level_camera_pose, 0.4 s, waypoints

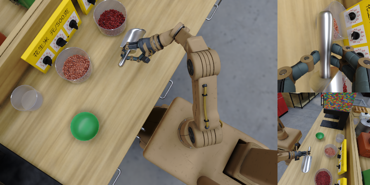R -46 832 307, -83 53 -17, -54 -71 45, 10, tips 0 -11 120, 10 15 122, -10 12 121. Camera 1842, 0 98 19, 100 0 0
R488708327417553483446429545010t500500500i500500500m500500500

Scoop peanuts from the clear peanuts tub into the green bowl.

R472696324407533484465432565000t500522487i500477490m500483492
